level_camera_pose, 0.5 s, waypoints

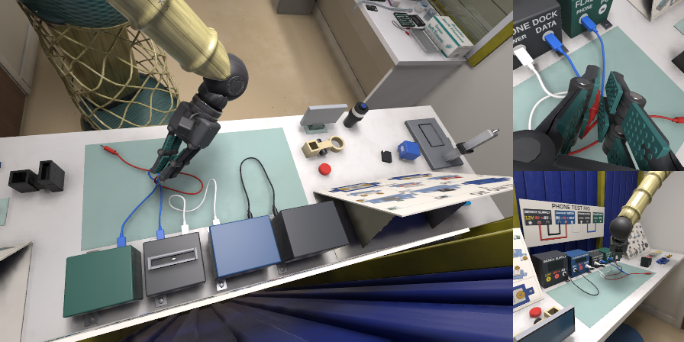R -97 509 246, -47 69 -55, -77 0 64, 10. Base. Camera 1426, 18 88 45, 98 -20 0
R476627312453569445423500564010 B500500500

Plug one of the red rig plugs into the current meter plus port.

R503628305490555417401500513000
